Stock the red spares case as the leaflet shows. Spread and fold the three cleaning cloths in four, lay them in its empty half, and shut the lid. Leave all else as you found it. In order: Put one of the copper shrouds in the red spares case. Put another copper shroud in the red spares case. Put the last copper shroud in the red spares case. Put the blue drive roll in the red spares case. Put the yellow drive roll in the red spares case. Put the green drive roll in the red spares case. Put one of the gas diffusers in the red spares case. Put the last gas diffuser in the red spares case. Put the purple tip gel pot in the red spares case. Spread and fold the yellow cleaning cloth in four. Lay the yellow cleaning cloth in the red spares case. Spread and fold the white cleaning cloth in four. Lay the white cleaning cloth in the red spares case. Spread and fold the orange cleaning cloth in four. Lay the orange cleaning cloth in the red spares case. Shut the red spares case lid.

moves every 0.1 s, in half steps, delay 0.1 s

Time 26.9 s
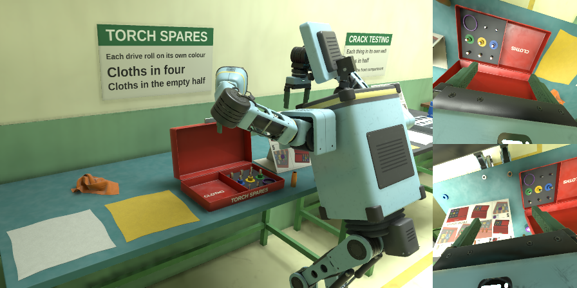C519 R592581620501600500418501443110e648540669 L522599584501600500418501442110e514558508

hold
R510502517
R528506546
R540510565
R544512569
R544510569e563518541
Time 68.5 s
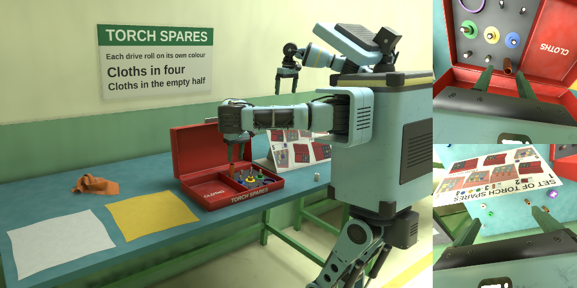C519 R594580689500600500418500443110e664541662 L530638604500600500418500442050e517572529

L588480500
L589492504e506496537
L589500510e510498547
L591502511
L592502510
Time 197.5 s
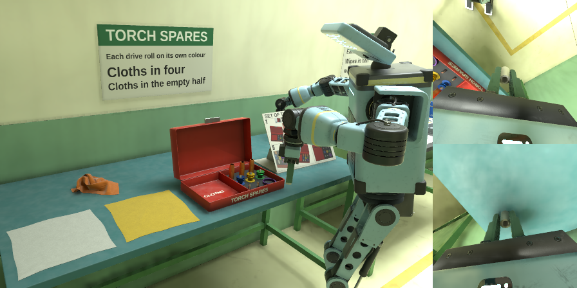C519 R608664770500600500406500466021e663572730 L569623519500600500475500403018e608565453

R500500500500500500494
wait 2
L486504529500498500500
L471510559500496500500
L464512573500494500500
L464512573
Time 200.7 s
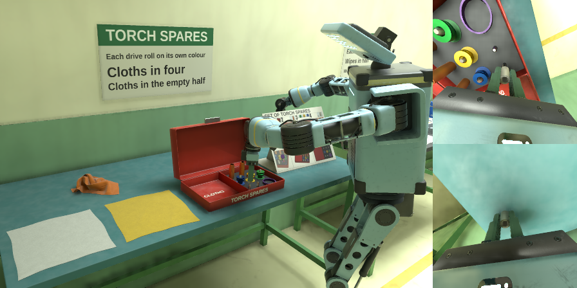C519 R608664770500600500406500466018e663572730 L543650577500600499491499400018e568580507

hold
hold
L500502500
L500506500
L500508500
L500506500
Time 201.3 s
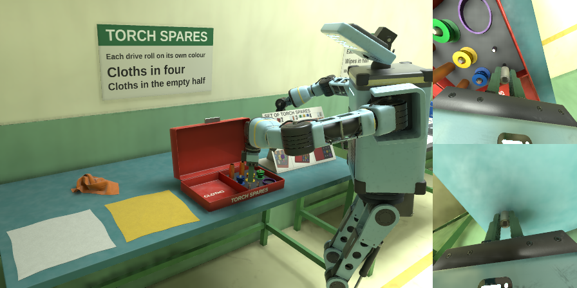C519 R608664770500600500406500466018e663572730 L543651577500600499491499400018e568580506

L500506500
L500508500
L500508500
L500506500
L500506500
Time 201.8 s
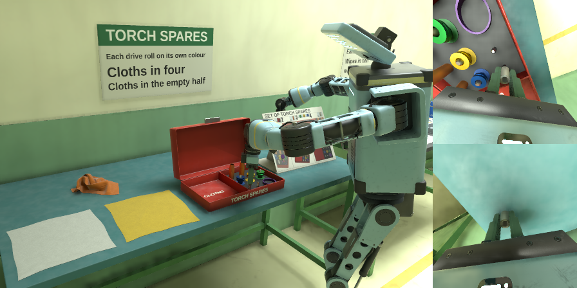C519 R608664770500600500406500466018e663572730 L543653577500600499491499400018e568581507

L500506500
L500506500
L500506500
L500508500
L500508500
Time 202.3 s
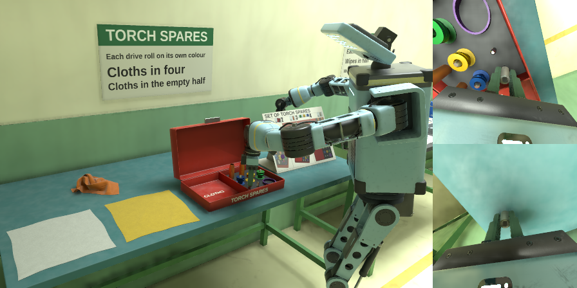C519 R608664770500600500406500466018e663572730 L543654577500600499491499400018e568582507

L500506500502500500500
L500506500
L500506500
L500508500
L500508500
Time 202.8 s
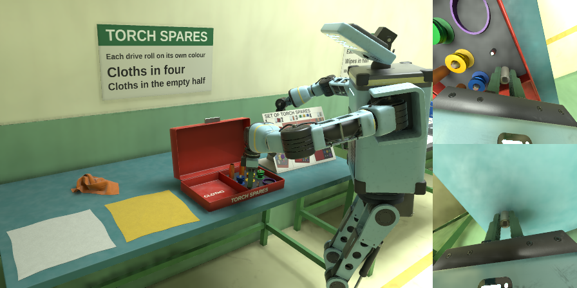C519 R608664770500600500406500466018e663572730 L543656577500600500491500400018e569583507

L500508500
L500506500
L500506500
L500506500
L500506500
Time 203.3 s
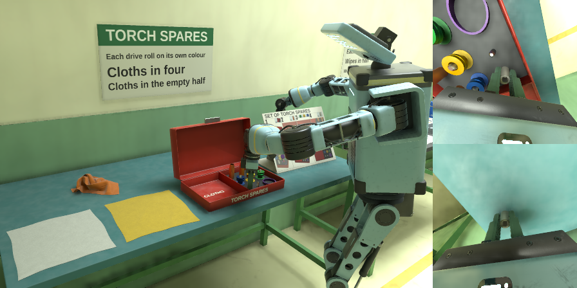C519 R608664770500600500406500466018e663572730 L543658577500600500491500400018e569584507

L500508500
L500510500
L500500500
hold
hold
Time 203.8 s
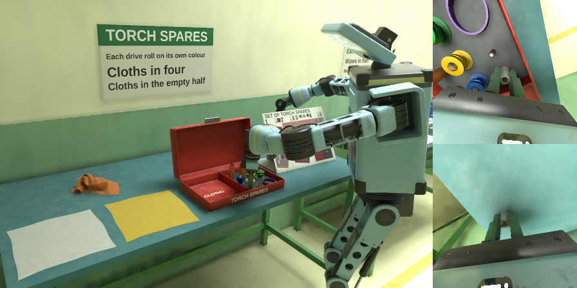C519 R608664770500600500406500466018e663572730 L543658577500600500491500400018e569584507

hold
hold
L498500500500500500510
hold
L500500500
hold
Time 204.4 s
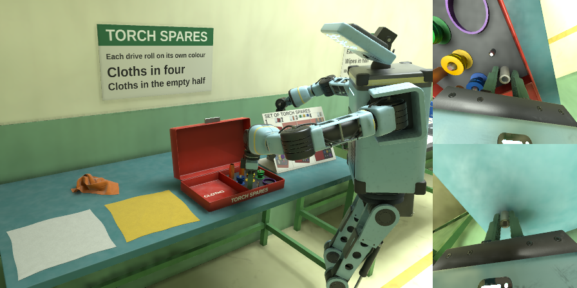C519 R608664770500600500406500466018e663572730 L543658577500600500491500400028e569584507

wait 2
L500490500
L500462500
L500438500
L500430500
L501434490
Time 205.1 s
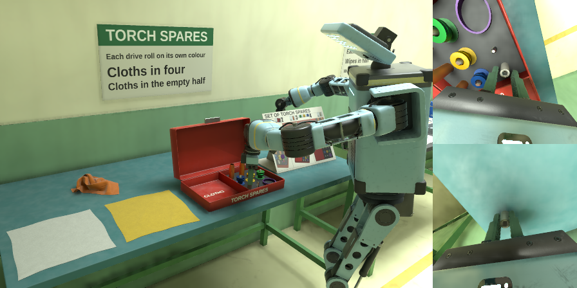C519 R608664770500600500406500466018e663572730 L543653577500600500491500400028e568581506

L503436468
L505440445
L507440435
L511448435
L518466432500504500500
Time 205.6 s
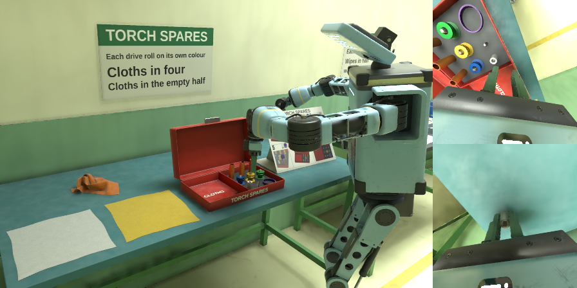C519 R608664770500600500406500466018e663572730 L544634567500600500491500400028e571572495

L524480430500506500500
L526484430500506500500
L526486430498506500500
L526486428498506498500
L526486428500506498500
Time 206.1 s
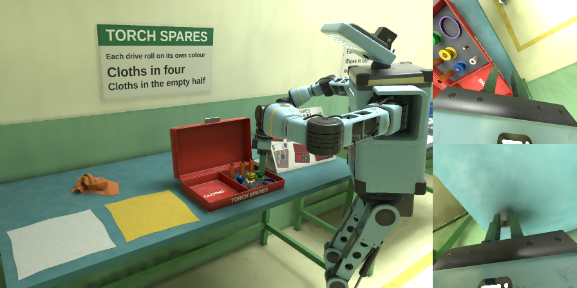C519 R608664770500600500406500466018e663572730 L550627551499600501487501401028e580569477

L526484428500506500500
L526486430498506500500
L526484430498506498500
L526484430500506498500
L526484428500506500500
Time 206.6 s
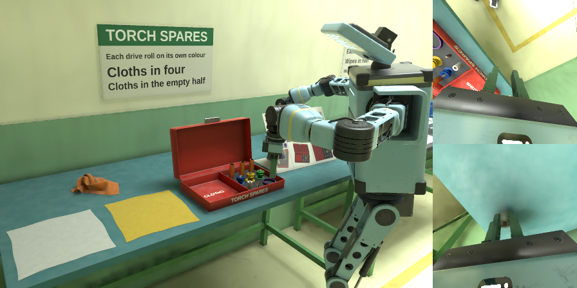C519 R608664770500600500406500466018e663572730 L558623529500600500481500402028e595567462

L523488440
L511494469500502500500
hold
L498500500
L500500500
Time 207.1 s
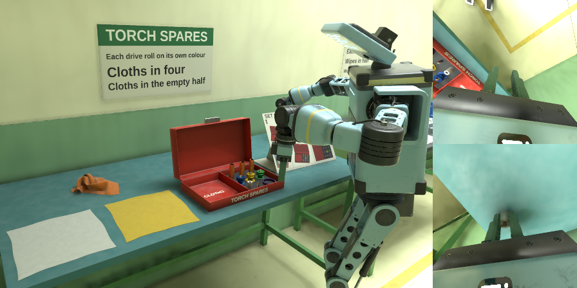C519 R608664770500600500406500466018e663572730 L562620518499600501478501403028e606565454

R500486500
R500452498
R502422498
R502412498
R502412496
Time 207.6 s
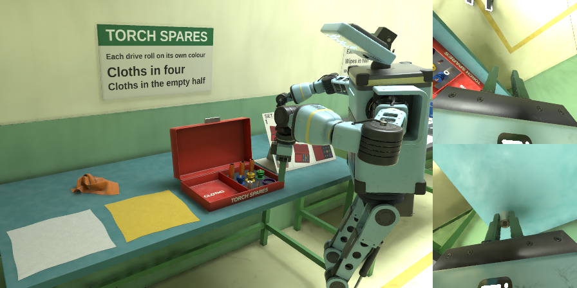C519 R608657770500600500406500466018e667568731 L562620518500600501478500402028e606565454

R500412496
R501416494
R501420488
R501424484
R502426482
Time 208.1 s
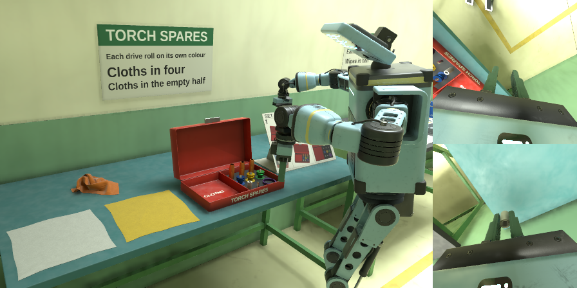C519 R608631768500600500406500466018e675562732 L562620518500600501478500402028e606565454

R502426480
R500426480
R500426480
R500426480e502480500
R500432474e506480498
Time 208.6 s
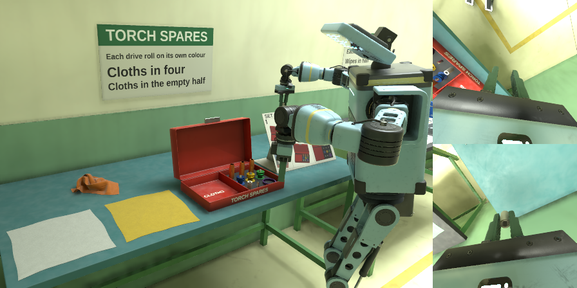C519 R608611763500600500406500466018e679559732 L562620518500600501478500402028e606565454

R492444458
R487456447
R485462441
R485460439
R487458439
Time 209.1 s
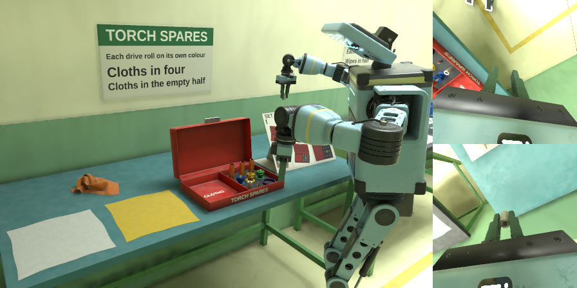C519 R606596751500600501406500466018e679555732 L562621518500600500478500402028e606565454

R487460441
R487460441
R483466435
R478482428498504500500
R475496422498506500500e476482496
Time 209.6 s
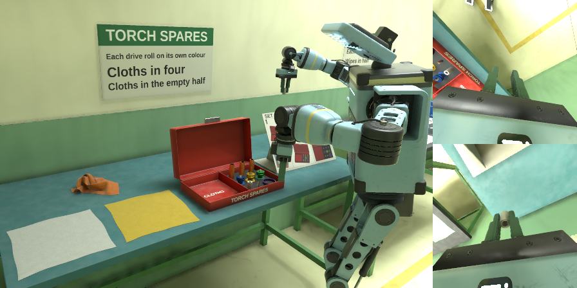C519 R602586735500600501406500466018e676552731 L562620518500600500478500402028e606565454

R473502420500506500500
R473500418500506500500
R473498418498506500500
R471500418498506500500
R473502418498506500500
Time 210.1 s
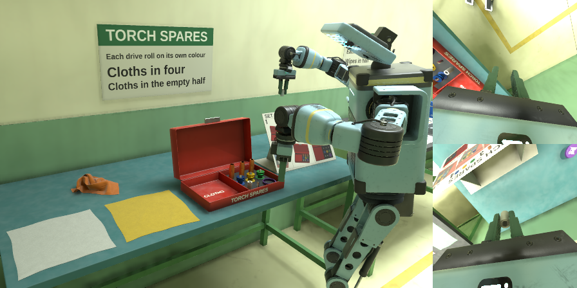C519 R595585713500600501404500471018e667548730 L562620518500600501478500402028e606565454

R473500418e457476486
R473498418500504500500
R473498418500506500500
R473500418498506500500
R473502420498506500500
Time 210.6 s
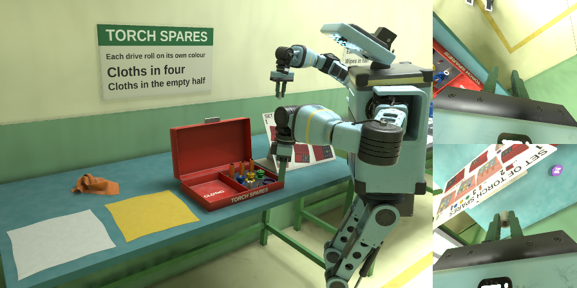C519 R587585691500600501403500476018e655542726 L562620518500600500478500402028e606565454

R473500420500506500500e447478470
R473498418500506500500e445474464
R471500418498506500500e445478463
R471502418498506500500
R473500420500506502500
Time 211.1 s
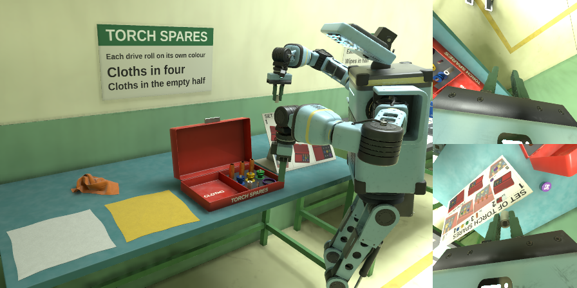C519 R580585669500600500402500482018e639537717 L562621518500600500478500402028e606565454

R473498420500506502500
R473500418498506500500
R475506420498506500500
R476520426500506500500e453492448
R478530430500504500500
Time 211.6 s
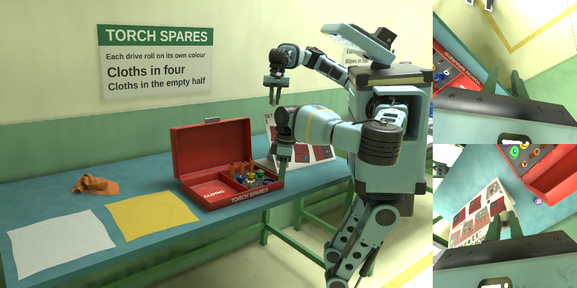C519 R572586647500600500401500488018e624534704 L562620518500600500478500402028e606565454

R480534429500504500500
R480536429500506500500
R480534429498506502500
R483528441498504500500
R491514469500502500500
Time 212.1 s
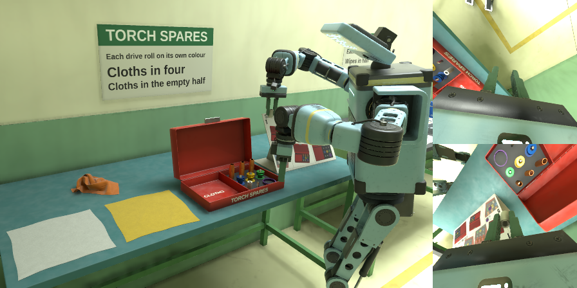C519 R567595628500600500400500493018e612535689 L562621518500600500478500402028e606565454

R497504492
hold
hold
R500500500
R500500496
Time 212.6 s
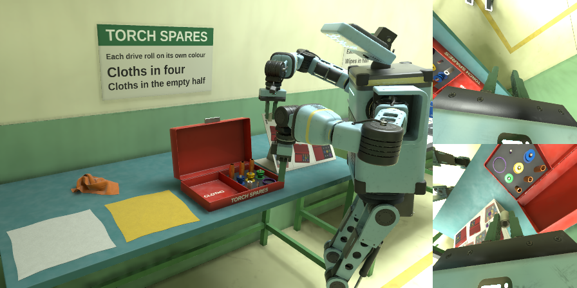C519 R565596624500600500400500494018e610536686 L562620518500600501478500402028e606565454

R494512474500502500500
R486526449500504500500
R478534432500506500500e469512438
R478534428e470512434
R480534427500504500500e474518434
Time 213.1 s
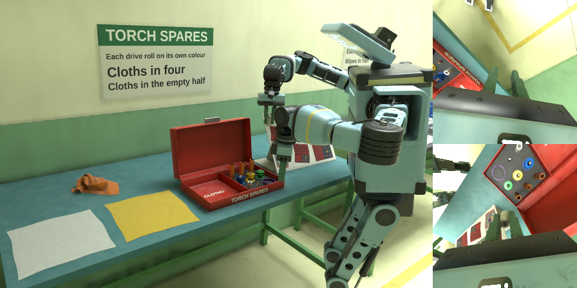C519 R563601615500600500400500496018e606538678 L562620518500600500478500402028e606565454

R480536431498506502500e476522434
R481546441
R484562455500502500500
R487570461
R487570463
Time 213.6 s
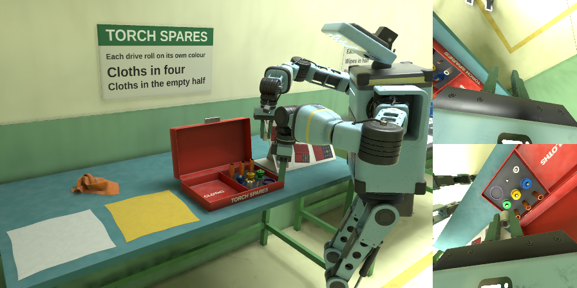C519 R558613598500600500400500500018e599545661 L562621518500600500478500402028e606565454

R487570463
R487572463
R487570463
R487568465
R490546477
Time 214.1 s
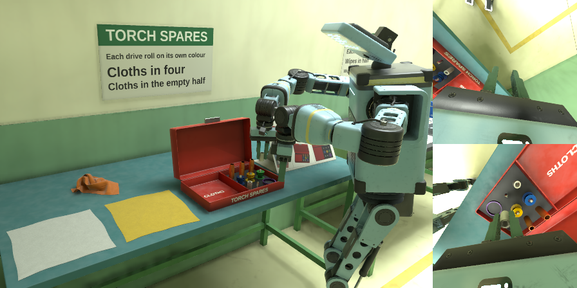C519 R554633588500600500400500500018e596558649 L562620518500600500478500402028e606565454

R497518490
hold
hold
R498524500
R498548500
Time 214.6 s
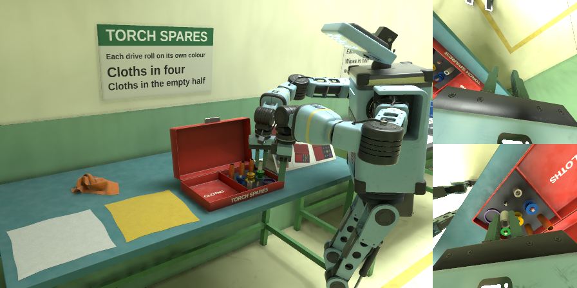C519 R553639585500600500400500500018e596562645 L562620518500600501478500402028e606565454

R498560500
R496552502
R500532500498500500500
hold
R500500500
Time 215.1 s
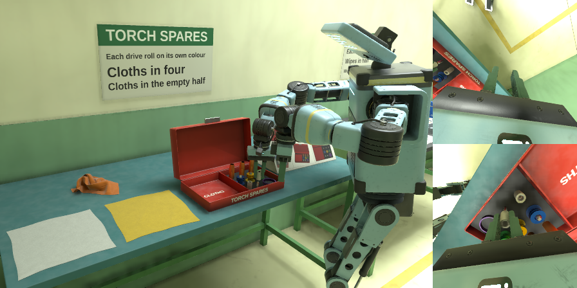C519 R553651585500600500400500500018e597570643 L562621518500600501478500402028e606565454

hold
R500502500
R500504500
R500504500
R500506500
